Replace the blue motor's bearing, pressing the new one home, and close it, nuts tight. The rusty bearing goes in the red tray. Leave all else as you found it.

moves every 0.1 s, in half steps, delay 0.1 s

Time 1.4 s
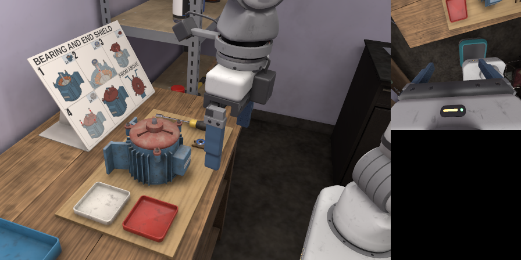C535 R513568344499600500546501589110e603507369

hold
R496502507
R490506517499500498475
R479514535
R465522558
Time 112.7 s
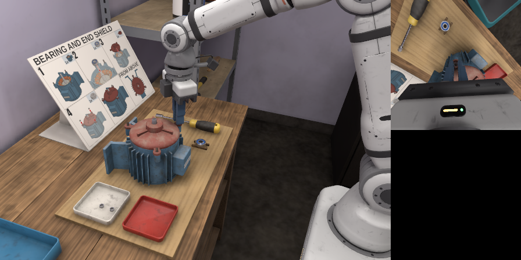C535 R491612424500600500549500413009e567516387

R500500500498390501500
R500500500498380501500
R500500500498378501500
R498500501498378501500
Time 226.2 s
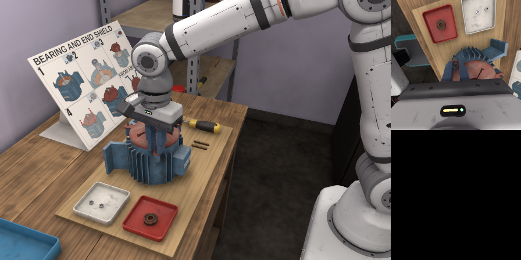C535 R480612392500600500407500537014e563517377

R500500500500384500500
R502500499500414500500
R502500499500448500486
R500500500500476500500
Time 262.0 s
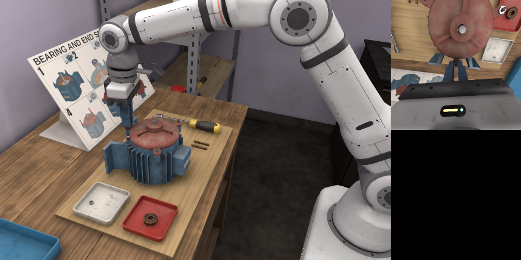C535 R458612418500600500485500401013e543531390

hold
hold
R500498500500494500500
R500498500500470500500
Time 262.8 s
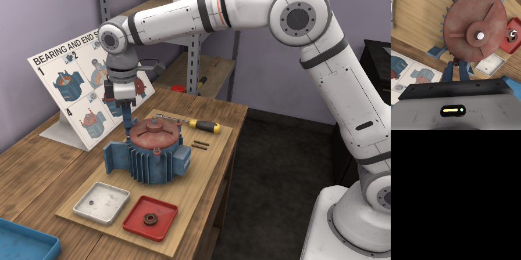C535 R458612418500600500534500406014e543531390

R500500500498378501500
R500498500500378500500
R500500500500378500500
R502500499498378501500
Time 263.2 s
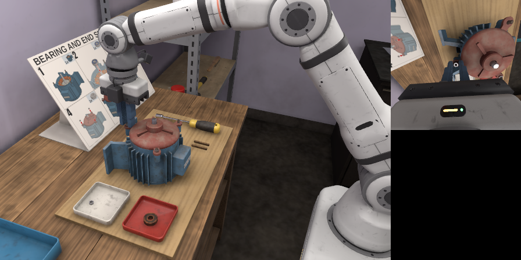C535 R458612418500600500594500466014e543531390

R502500499498378501500
R500498500498378501500
R500498500500378500500
R500500500500378500500
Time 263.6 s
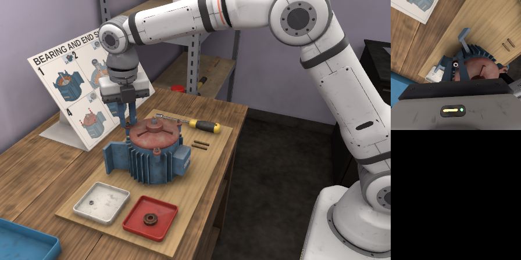C535 R458612418500600500586500551014e544531390

R500500500498378501500
R500500500498378501500
R500500500500378500500
R500500500500378500500
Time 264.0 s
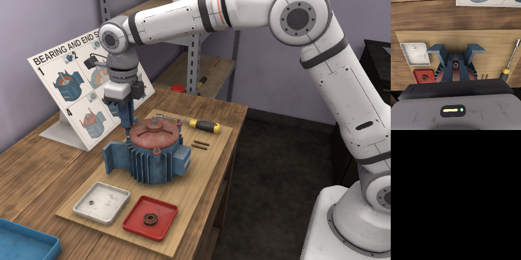C535 R458612418500600500516500599014e543531390

R500498500500378500500
R500500500498380501500
R502500499498378501500
R502500499500378500500
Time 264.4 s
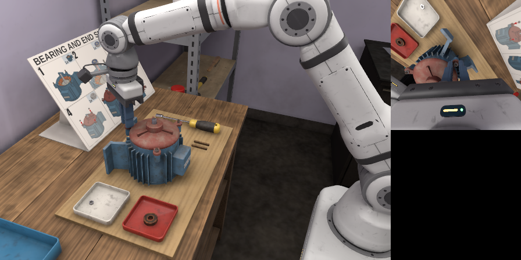C535 R458612418500600500435500576014e543531390

R500498500500378500500
R500498500498378501500
R500500500498384501500
R500500500500414500500
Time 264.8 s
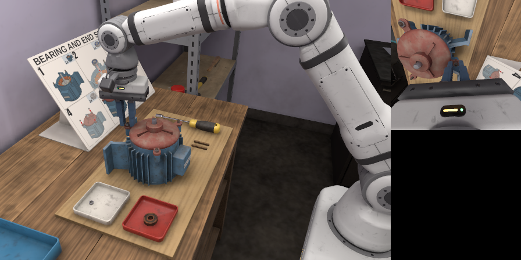C535 R458612418500600500400500498014e543531390

R499498498501448502486
R500500500500474500500
hold
R500500500500498500500
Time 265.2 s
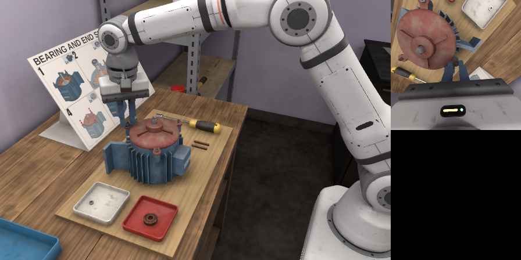C535 R458612418500600500407500463010e543531390

hold
hold
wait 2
R500500500500530500500
R500500500500562500500
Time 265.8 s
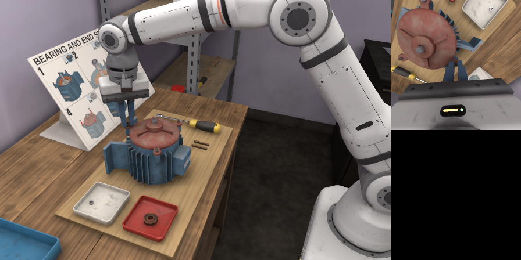C535 R458612418500600500407500463009e543531390

R500500500500592500500
R500500500502610499500
R500500500502620499500
R500500500502622499500
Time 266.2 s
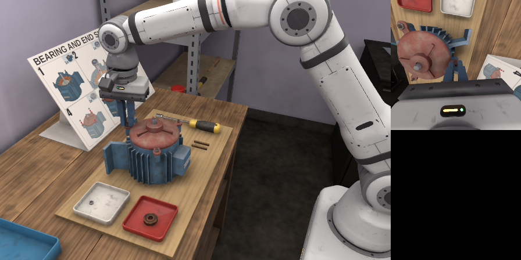C535 R458612418500600500403500522009e543531390

R500500500500622500500
R500500500500622500500
R500500500500622500500
R500500500500622500500
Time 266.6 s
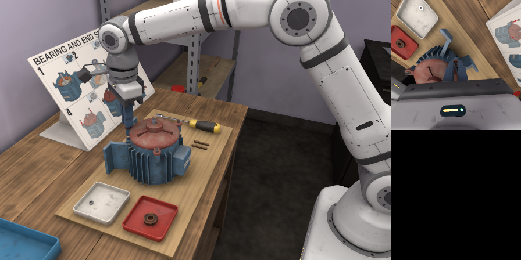C535 R458612418500600500455500589009e543531390

R502500499500622500500
R502500499501622498500
R502500499501622498500
R502500499500622500500
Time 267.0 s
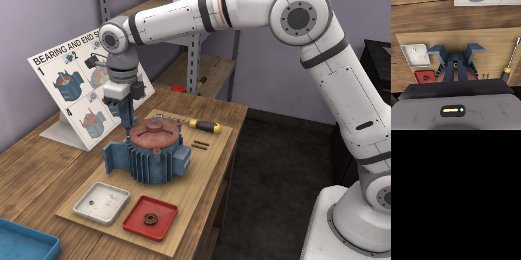C535 R458612418500600500540500592009e543531390

R500500500500622500500
R500500500500622500500
R500500500502622499500
R500500500502622499500
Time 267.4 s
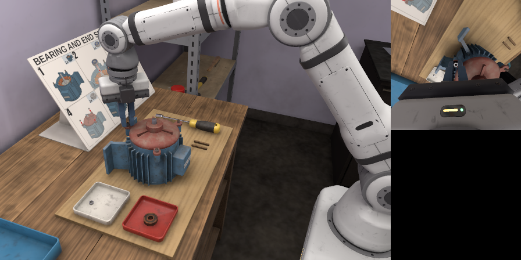C535 R458612418500600500596500527009e543531390

R500500500502622499500
R500500500500622500500
R500500500500622500500
R500500500502622499500
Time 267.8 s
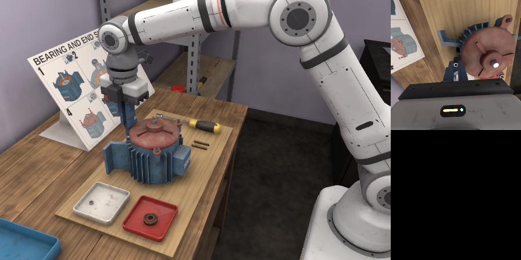C535 R458612418500600500582500443009e543531390

R500500500502622499500
R500500500502616499500
R500500500500588500500
R500500500500554500510
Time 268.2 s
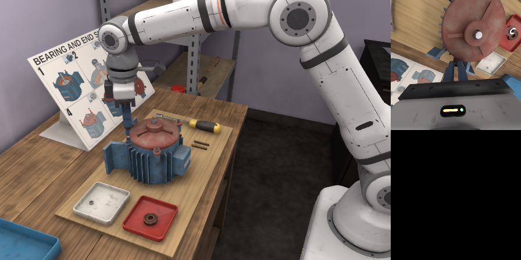C535 R458612418500600500510500400009e543531390

R500500500500524500505
R500500500500508500500
hold
R500498500500494500500
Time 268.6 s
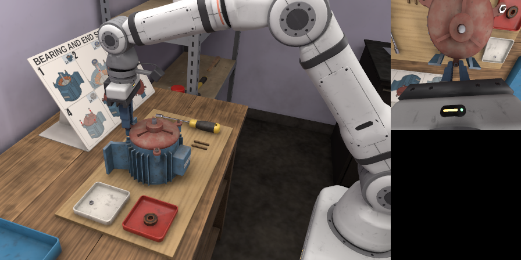C535 R458612418500600500485500401014e543531390

R500498500500470500500
R500500500500440500500
R502500499500410500500
R502500499498390501500
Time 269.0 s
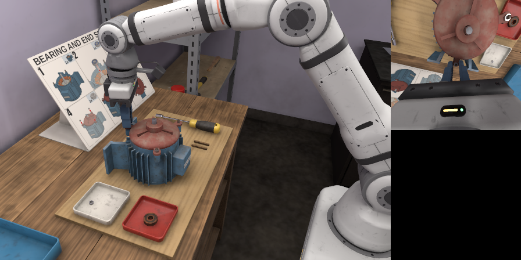C535 R458612418500600500506500400014e543531390

R500498500498380501500
R500500500498378501500
R500500500498378501500
R500500500498378501500
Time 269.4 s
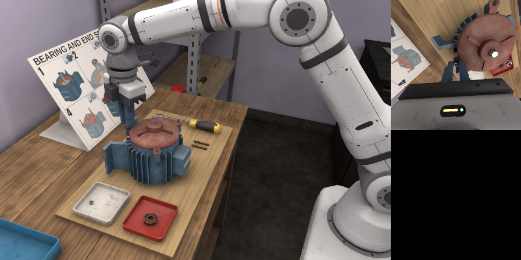C535 R458612418500600500578500437014e543531390

R500498500500378500500
R500500500500378500500
R500498500498378501500
R500500500498378501500
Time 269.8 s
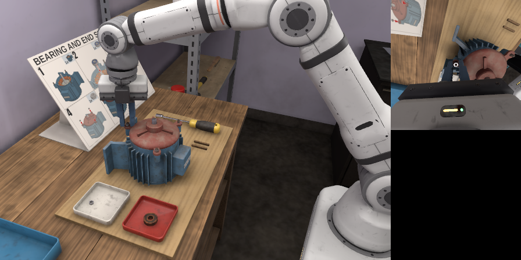C535 R458612418500600500598500520014e543531390

R500500500498378501500
R502500499500378500500
R502498499500378500500
R500498500498378501500
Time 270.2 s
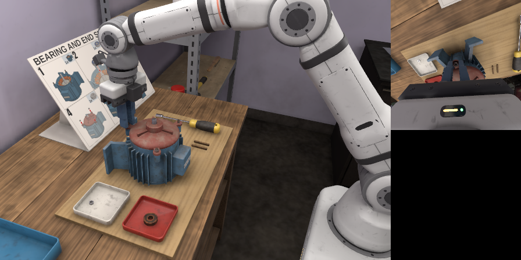C535 R458612418500600500547500588014e543531390

R500500500498378501500
R500500500498378501500
R500498500500378500500
R500498500500378500500
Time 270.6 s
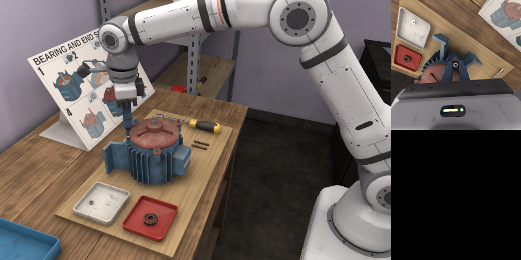C535 R458612418500600500462500593014e543531390

R500500500500378500500
R502500499498378501500
R502500499498378501500
R500500500498384501500
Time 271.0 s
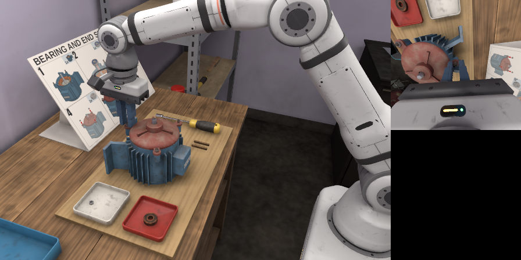C535 R458612418500600500404500530014e543531390

R500500500500414500500
R500500500500448500486
R500498500501476502500
R500498500500490500500
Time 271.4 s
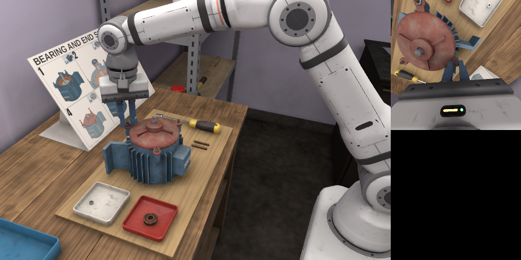C535 R458612418500600500405500467014e543531390

R500498500500498500500
hold
hold
hold
hold
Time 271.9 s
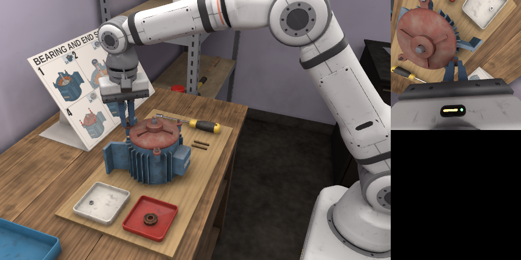C535 R458612418500600500407500463009e543531390

R500498500500530500500
R500498500500562500500
R500498500500592500500
R500498500500610500500
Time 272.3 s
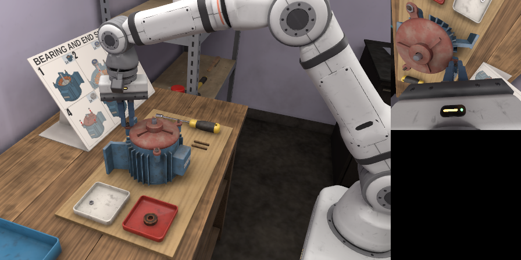C535 R458612418500600500400500492009e543531390

R500498500502620499500
R500498500502622499500
R500498500502622499500
R500498500500622500500
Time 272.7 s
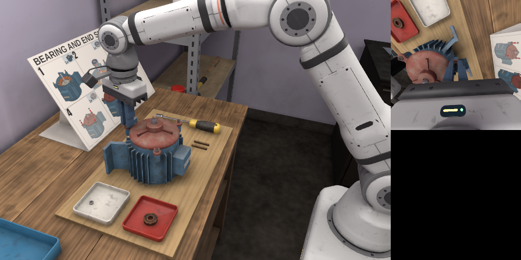C535 R458612418500600500429500570009e543531390

R500498500500622500500
R500498500502622499500
R500498500502620499500
R500498500502620499500
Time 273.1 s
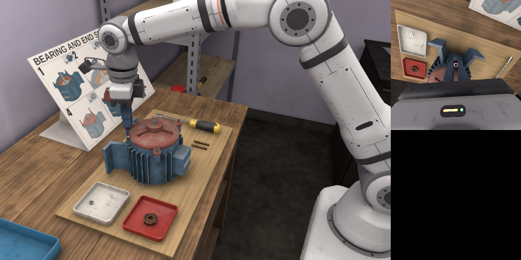C535 R458612418500600500509500600009e543531390

R500498500500622500500
R500498500500622500500
R500498500502622499500
R500498500502622499500
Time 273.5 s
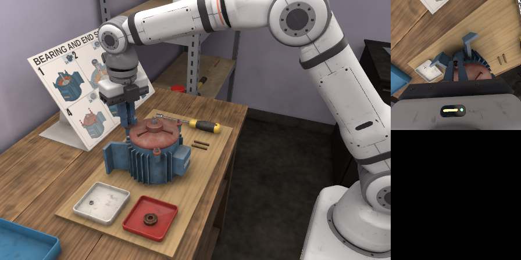C535 R458612418500600500582500557009e543531390

R500498500502622499500
R500498500502622501500
R500498500502622499500
R500498500500622500500
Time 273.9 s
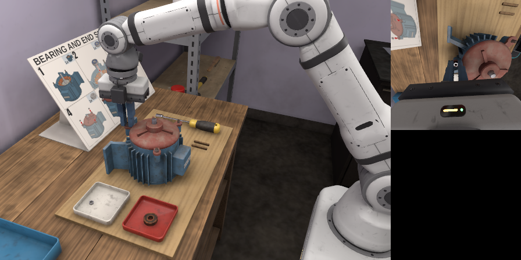C535 R458612418500600500596500473009e543531390

R500498500500622500500
R500498500502622501500
R500498500502622499500
R500498500502616499500
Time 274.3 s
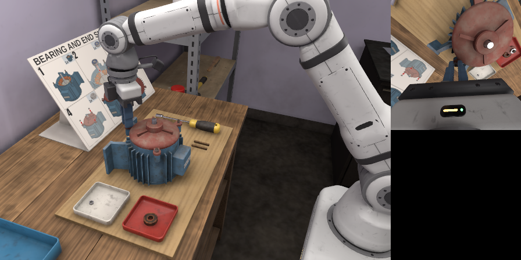C535 R458612418500600500541500409009e543531390

R500498500502588499500
R502498499502556499500
R502500499500528500500
hold
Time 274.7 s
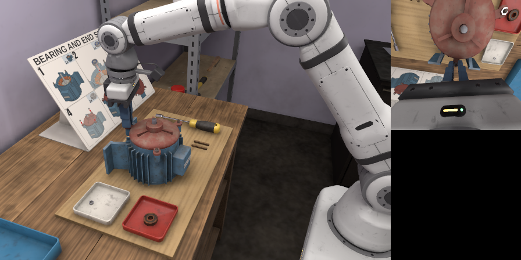C535 R458612418500600500487500401010e543531390

hold
R500500500500500500510
R500498500500500500504
hold
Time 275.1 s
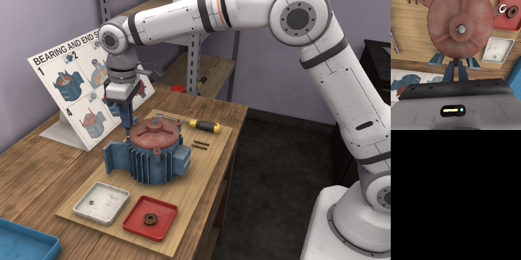C535 R458612418500600500485500401012e543531390

hold
R502500499
hold
hold
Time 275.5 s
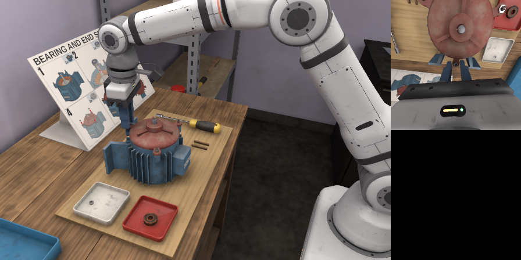C535 R458612418500600500485500401015e543531390

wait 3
R500486500
R499470498500496500505
R496450493500480500500
R493440483500460500500
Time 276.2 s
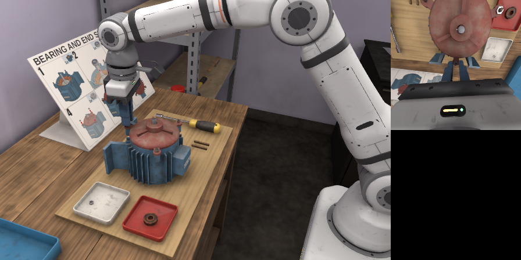C535 R458609418500600500486500401014e544530389

R483448463500430500500
R478468444498406501500
R472496433498392501500
R472516433498390501500
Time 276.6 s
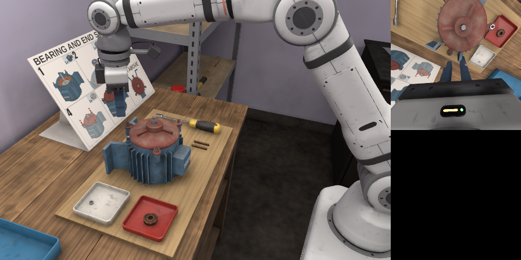C535 R455599410500600500532500405019e544530386

R473532435500390500500
R474542437500392500500
R477548440498392501500
R478550444498390501500
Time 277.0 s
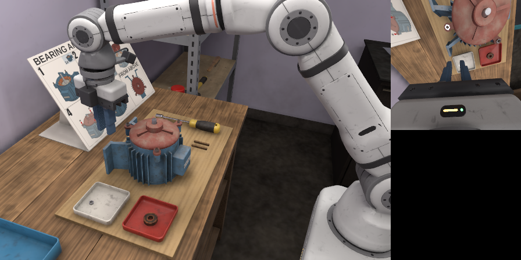C535 R449605397500600501590500456019e539532381

R479554448498390501500
R480558452500390500500
R483562457500392500500
R484564459498392501500
